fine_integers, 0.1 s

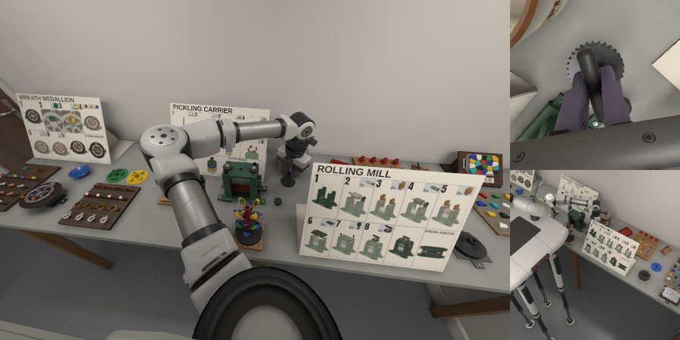R 714 -54 963, 1 0 -100, -57 -82 -1, 13. Base. Head 9 46. Camera 250 12 1458, 69 10 -72, 15 -99 0
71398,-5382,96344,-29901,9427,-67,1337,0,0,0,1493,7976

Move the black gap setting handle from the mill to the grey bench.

71431,-5418,96310,-29947,9353,-48,0,-8,4,0,1466,7976
